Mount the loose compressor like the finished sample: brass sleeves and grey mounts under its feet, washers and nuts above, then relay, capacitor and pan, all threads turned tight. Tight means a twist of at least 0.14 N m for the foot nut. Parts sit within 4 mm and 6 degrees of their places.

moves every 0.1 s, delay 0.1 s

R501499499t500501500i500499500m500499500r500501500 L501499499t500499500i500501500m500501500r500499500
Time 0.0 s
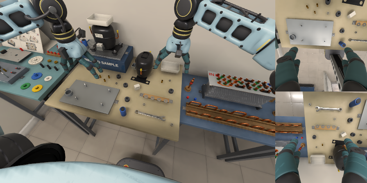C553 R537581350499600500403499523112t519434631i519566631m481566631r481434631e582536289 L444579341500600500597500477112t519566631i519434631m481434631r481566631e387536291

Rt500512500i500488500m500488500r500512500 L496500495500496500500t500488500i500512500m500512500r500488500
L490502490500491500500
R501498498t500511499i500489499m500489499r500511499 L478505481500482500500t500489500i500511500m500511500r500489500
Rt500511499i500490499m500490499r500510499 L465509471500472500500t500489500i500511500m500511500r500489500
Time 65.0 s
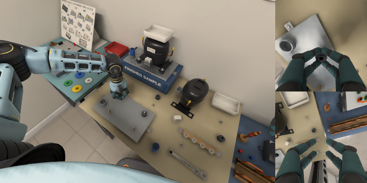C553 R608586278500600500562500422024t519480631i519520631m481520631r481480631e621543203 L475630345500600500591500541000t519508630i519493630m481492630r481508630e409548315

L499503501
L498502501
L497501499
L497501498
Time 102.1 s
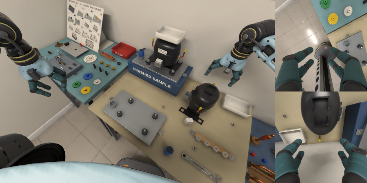C553 R601597350509599511426500567101t518441631i519558632m481558631r481442632e610556270 L419584323500600500591500542050t519534632i519468632m481468631r481532631e375556266

R501477498 Lt500524499i500474499
L501494498m500485499r500515499
hold
hold
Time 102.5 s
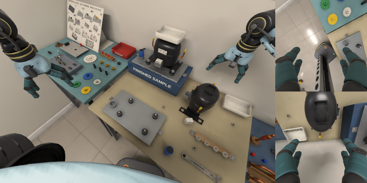C553 R601591350509599511426500567110t518436631i519563631m481563631r481437631e610553271 L419582323500600500591500542108t519562631i519438631m481439632r481562631e375555267

L500499499
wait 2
B501501495
R500500499 B502502485
B503504474
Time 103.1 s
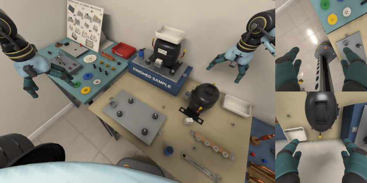C553 R601590350509599511426500567110t518436631i519563631m481563631r481437631e610553271 L419581323500600500591500542109t519563631i519437631m481437631r481563631e375555267

B504506465
B505508456
L500500499 B506509447
B507510439
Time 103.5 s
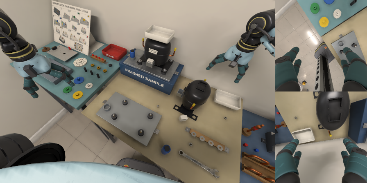C553 R601591350509599511426500567110t518436631i519563631m481563631r481437631e610553271 L419581323500600500591500542110t519563631i519437631m481437631r481563631e375555267

B508511432
B509512427
B510512424
B510513422
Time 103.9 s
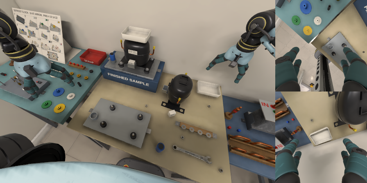C553 R601591350509599511426500567110t518436631i519563631m481563631r481437631e610553271 L419582323500600500591500542110t519563631i519437631m481437631r481563631e375555267

B510513420
B509513420
B509512422
B509512426
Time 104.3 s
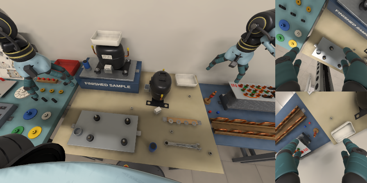C553 R601591350509599511426500567110t518436631i519563631m481563631r481437631e611553268 L419582323500600500591500542110t519563631i519437631m481437631r481563631e376555271

B509512430
B508511436
B507509443
B506508451
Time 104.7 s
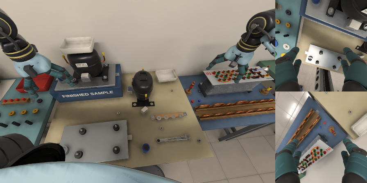C553 R601591350509599511426500567110t518436631i519563631m481563631r481437631e611553269 L419582323500600500591500542110t519563631i519437631m481437631r481563631e376555270

B505507459
B503505469
B502503480
B501501490
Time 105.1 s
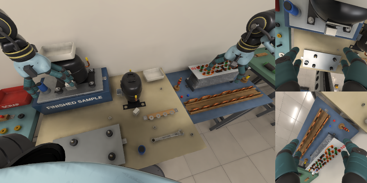C553 R601591350509599511426500567110t518436631i519563631m481563631r481437631e610553271 L419582323500600500591500542110t519563631i519437631m481437631r481563631e375555267

hold
hold
hold
hold
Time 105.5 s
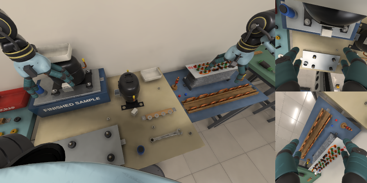C553 R601591350509599511426500567110t518436631i519563631m481563631r481437631e610553271 L419582323500600500591500542110t519563631i519437631m481437631r481563631e375555267

R490501497500498500500 L503492500
R478502495500495499500 L509487503500501500500
R460504492500490499500 L524492509499502499500
R445505490501486499500 L539502516497504498500
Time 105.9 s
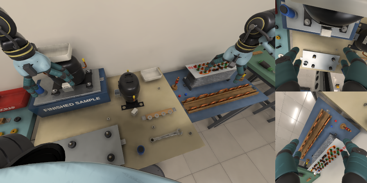C553 R598591350509599511424500565110t518436631i519563631m481563631r481437631e610553271 L420580323500600500591500542110t519563631i519437631m481437631r481563631e375554268

R435507489501484499500 L551511522496504497500
R430507488501483499500 L557516525496505497500
R428508488500483499500 L559518527496505496500
R427507487500482499500 L559519528496505496500
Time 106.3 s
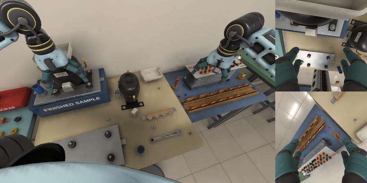C553 R580593347509599513415501553110t518436631i519563631m481563631r481437631e608555273 L434582329502600496592500538110t519563631i519437631m481437631r481563631e379546280

R427507487501482499500 L557519531497505496500e535479550
R427507487501482499500 L555520534497505496500e540481549
R427507487501482499500 L552520538497505496500
R427507487501483499500 L550520542497505497500
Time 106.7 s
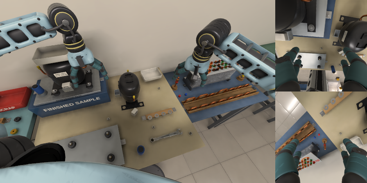C553 R556595344508598516406502535110t518436631i519563631m481563631r481437631e601557279 L452588339505599490594499533110t519563631i519437631m481437631r481563631e390539296

R427507487501482499500 L547520545497505497500
R428507487502482499500 L545520548497506497500
R428507487502482500500 L542519550497506496500
R428507486502483500500 L540520551497505496500
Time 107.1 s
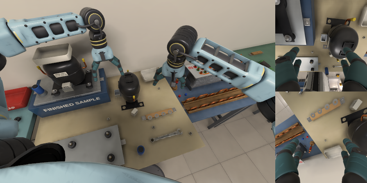C553 R533598341507598518401504517110t518436631i519563631m481563631r481437631e590558287 L467594353507599485596498528110t519563631i519437631m481437631r481563631e406537310

R428507487502483500500 L538522550497505497500
R428508487502482499500 L535525546498505498500
R430510487502482499500 L526527533499503498500
R434512488502483500500 L515527519
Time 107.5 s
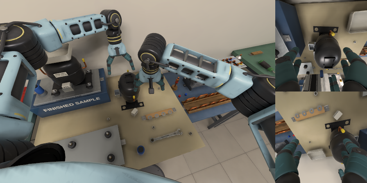C553 R513600338504598521400505500110t518436631i519563631m481563631r481437631e575559293 L478600367509598480597496523110t519563631i519437631m481437631r481563631e426542320

R450518490501487500500 L507520508
R469522493 L502511502
R486519496
R496511498501499501500
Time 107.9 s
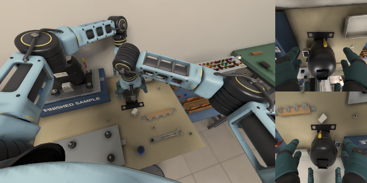C553 R492606334502597523402506482110t518436631i519563631m481563631r481437631e562560295 L483608374510597478598495521110t519563631i519437631m481437631r481563631e435546322

hold
hold
hold
hold
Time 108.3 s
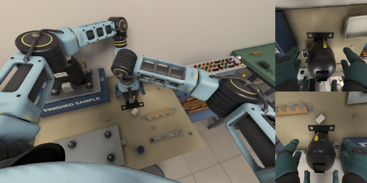C553 R490608334501597523402505482110t518436631i519563631m481563631r481437631e561561294 L483609374510597479598495521110t519563631i519437631m481437631r481563631e434546322

hold
L501498498
R502499499
hold
hold
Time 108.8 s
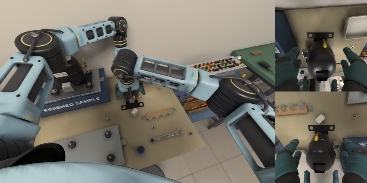C553 R491608334501597523402505482110t518436631i519563631m481563631r481437631e561561294 L483608374510597479598495521110t519563631i519437631m481437631r481563631e435546322

hold
R502508499 L502507498
R503518500 L503516499
R504529500 L504527499
R503536500 L503534499
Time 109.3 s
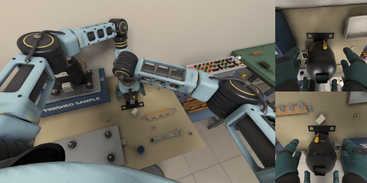C553 R491612334501597523402505482110t518436631i519563631m481563631r481437631e562562294 L483611374510597479598495521110t519563631i519437631m481437631r481563631e435547322

R502538502 L502537497
R500535504 L501535496
R499527506 L502529493
R499518508 L502521491
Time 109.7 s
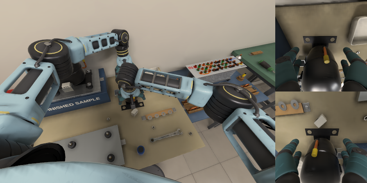C553 R491623336501597523402506482110t518436631i519563631m481563631r481437631e561567293 L484623374510597479598495521110t519563631i519437631m481437631r481563631e437552322

R499510506 L502512492
R500504503
hold
hold
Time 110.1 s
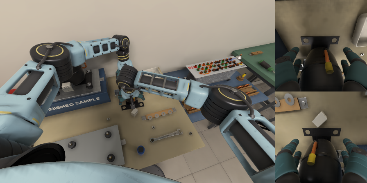C553 R491627338501597523402505482110t518436631i519563631m481563631r481437631e560569293 L484627372510597479598495521110t519563631i519437631m481437631r481563631e436555322

hold
Rt500505500i500495500m500495500r500505500 Lt500494500i500505500m500504500r500495500
hold
Rt500504500i500495500r500505500 Lt500494500i500505500m500504500
Rt500504500i500495500m500496500r500505500 Lt500495500i500505500m500504500r500496500
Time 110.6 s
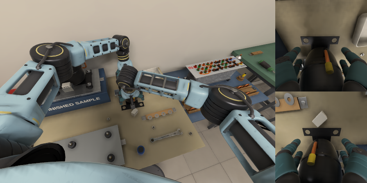C553 R491627338501597523402505482101t518441631i519559631m481559631r481441631e560569293 L484627372510597479598495521100t519557631i519441631m481441631r481559631e436555322

Rt500504500i500495500m500496500r500505500 Lt500494500i500505500m500504500r500496500
Rt500504500i500495500m500496500r500505500 Lt500495500i500505500m500504500r500496500
Rt500504500i500495500m500496500r500505500 Lt500494500i500505500m500504500r500496500
Rt500504500i500495500m500496500r500505500 Lt500494500i500505500m500504500r500496500
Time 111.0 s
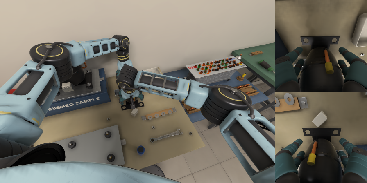C553 R491627338501597523402505482092t518445631i519554631m481555631r481446631e560569293 L484627372510597479598495521089t519552631i519446631m481445632r481555631e436555322

Rt500504500i500495500m500496500r500501500 Lt500494500i500505500m500504500r500496500
Rt500504500i500495500m500496500r500499500 Lt500494500i500505500m500504500r500496500
Rt500504500i500495500m500496500 Lt500495500i500505500m500499500r500501500
Rt500504500i500495500m500496500 Lt500495500i500505500r500501500
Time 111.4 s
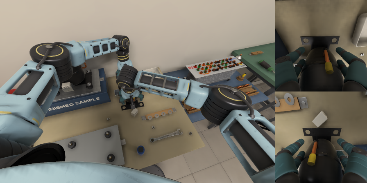C553 R491627338501597523402505482080t518451631i519547631m481550631r481447631e560569293 L484627372510597479598495521075t519543631i519453631m481449631r481551631e436555322

Rt500504500i500495500m500496500 Lt500495500i500505500
Rt500504500i500495500m500501500 Lt500495500i500505500
Rt500504500i500495500m500501500 Lt500495500i500505500
Rt500504500i500495500 Lt500495500i500505500m500499500
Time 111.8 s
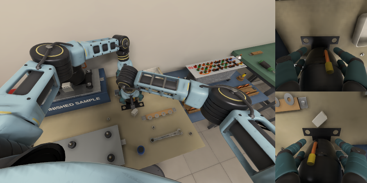C553 R491627338501597523402505482071t518455631i519543631m481549631r481447631e560569293 L484627372510597479598495521065t519538631i519457631m481447631r481553631e436555322

Rt500504500i500495500 Lt500495500i500505500
Rt500505500i500495500 Lt500495500i500505500
Rt500505500i500495500 Lt500495500i500505500
Rt500505500i500495500 Lt500495500i500505500
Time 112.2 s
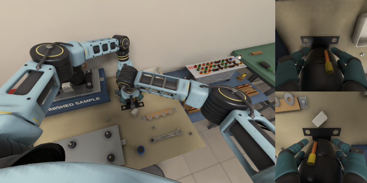C553 R491627338501597523402505482059t518461631i519536631m481550631r481447631e560569293 L484627372510597479598495521052t519531631i519464631m481447631r481552631e436555322

Rt500505500i500495500 Lt500495500i500505500m500499500
Rt500505500i500495500 Lt500495500i500505500
Rt500505500i500495500 Lt500495500i500505500
Rt500505500i500495500 Lt500495500i500505500
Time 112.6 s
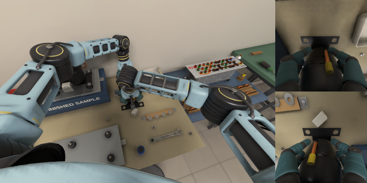C553 R491627338501597523402505482049t518466631i519532631m481550631r481447631e560569293 L484627372510597479598495521041t519526631i519468631m481446631r481552631e436555322

Rt500505500i500495500 Lt500495500i500505500m500499500
Rt500505500i500495500 Lt500495500i500505500
Rt500506500i500495500 Lt500495500i500505500
Rt500506500i500495500 Lt500495500i500505500
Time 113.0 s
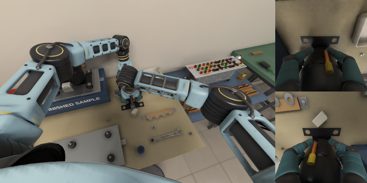C553 R491627338501597523402505482036t518473631i519525631m481550631r481447631e560569293 L484627372510597479598495521028t519519631i519475631m481445631r481552631e436555322

Rt500506500i500495500 Lt500495500i500505500m500499500
Rt500506500i500495500 Lt500495500i500505500
Rt500506500i500495500 Lt499500500i500505500
Rt500506500i500495500 Lt500501500i500505500
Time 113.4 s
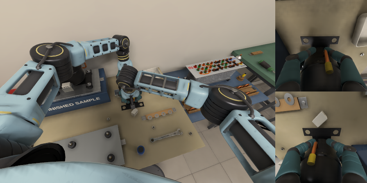C553 R491627338501597523402505482024t518480631i519520631m481550631r481447631e560569293 L484627372510597479598495521019t519514631i519480631m481444631r481552631e436555322

Rt500506500i500495500 Li500505500m500499500
Rt500500499i500495500 Li500505500
Ri500495500 Li500505500
Ri500495500 Li500505500
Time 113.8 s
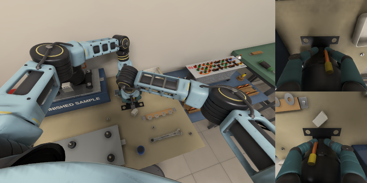C553 R491627338501597523402505482014t518484632i519514631m481550631r481447631e560569293 L484627372510597479598495521014t519515631i519485631m481444631r481552631e436555322

Ri500495500 Li500505500m500499500
R500499499i500495500 Li500505500
Ri500495500 Li500505500
Rt500504499i500493497m500492501r500509501 Lt500499500i500501500r500499500
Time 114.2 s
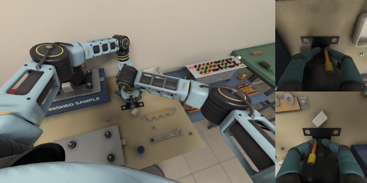C553 R491627338501597523402505482010t518482631i519508631m481550631r481447631e560569293 L484627372510597479598495521008t519516631i519492631m481443631r481553631e436555322

Rt500513495i500482490m500476500r500524501 Lt500486494i500518490m500523502r500477500
Rt500517492i500478485m500469497r500532498 Lt500477488i500530479m500542499r500459496
Rt500519491i500479485m500464495r500536497 Lt500480490i500525483m500535499r500464497
R499499499500500500500t500520490i500480484m500457492r500540494 Lt500481489i500522483m500540496r500461494
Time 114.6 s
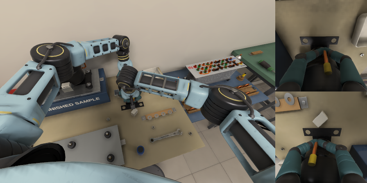C553 R491627337501597523402505481000t518486629i519498626m481548631r481451631e559569293 L484627372510597479598495521000t519510629i519502627m481449633r481547632e436555322

R499498499t500522488i500477481m500452489r500545492 Lt500479488i500525480m500546494r500456491
Rt500524486i500474477m500447486r500551488 Lt500476486i500528476m500551491r500451488
Rt500527484i500471473m500443482r500555485 Lt500474483i500531471m500556487r500446484
hold
Li500531470
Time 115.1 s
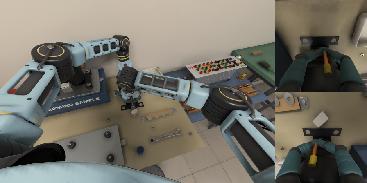C553 R491627337500597524402505481000t518487629i519497626m481547631r481452631e560569292 L484627372510597478598495521000t519510629i519502627m481450633r481546632e436555322

R499494500 L499495497t500473482
R499488500i500471472m500444482 L499488497
R499478500 L499478497e498486501
R499463499 L500463497e495481500
R502449496 L503449494e494475499
